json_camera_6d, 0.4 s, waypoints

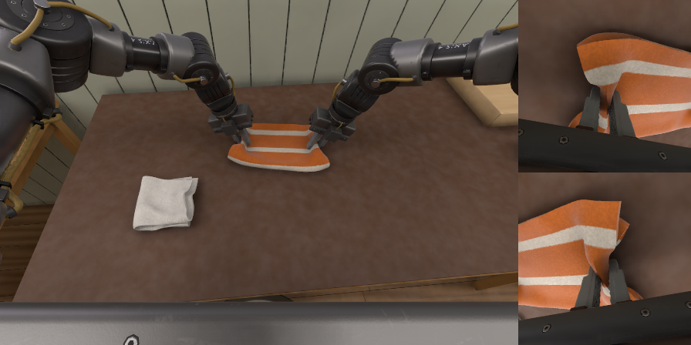R 161 -79 712, -32 51 80, 94 24 23, 12. L -45 -93 721, 32 55 77, 94 -11 -31, 13. Base. Head 0 56. Camera 566, 0 -56 -83
{"right": {"position": [0.161, -0.079, 0.712], "rotation": [0.076, -0.829, 0.553, 0.945, 0.238, 0.227], "gripper": 0.012}, "left": {"position": [-0.045, -0.093, 0.721], "rotation": [0.082, -0.829, 0.553, 0.945, -0.112, -0.309], "gripper": 0.013}, "base": [0.000, 0.000, 0.000], "head": [-0.001, 0.979]}

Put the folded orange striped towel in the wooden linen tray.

{"right": {"position": [0.163, -0.096, 0.688], "rotation": [0.076, -0.828, 0.555, 0.940, 0.245, 0.237], "gripper": 0.006}, "left": {"position": [-0.046, -0.109, 0.697], "rotation": [0.082, -0.824, 0.560, 0.942, -0.119, -0.314], "gripper": 0.007}, "base": [0.000, 0.000, -0.001], "head": [-0.001, 0.978]}
